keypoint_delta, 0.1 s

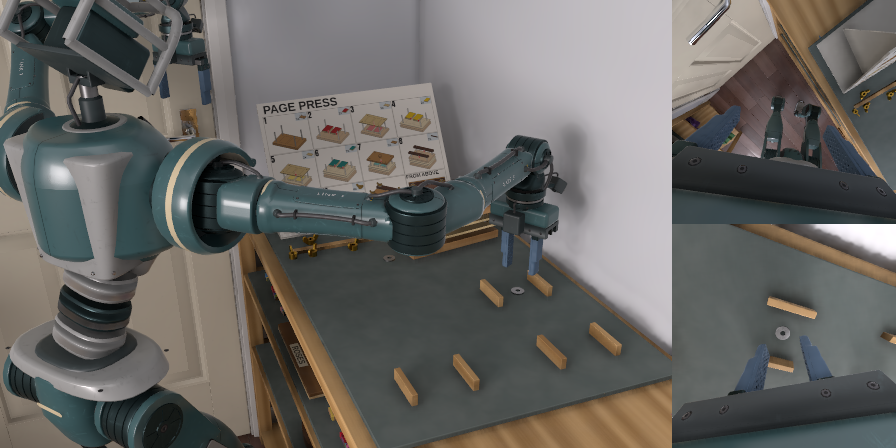R 309 638 1150, 1 100 0, 74 -1 -67, 42. L -341 398 1511, 0 100 0, 84 0 -54, 110. Base. Camera 708, -2 43 90, 100 4 0

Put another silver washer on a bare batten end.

R500507501 L500500500
